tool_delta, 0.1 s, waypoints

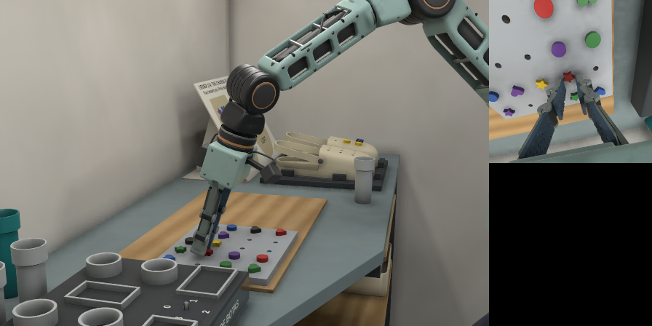R -72 355 991, -30 95 9, -29 0 -96, 20. Base. Camera 401, 0 21 98, 100 0 0

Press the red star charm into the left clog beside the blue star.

R497500491500500500489 B499500500
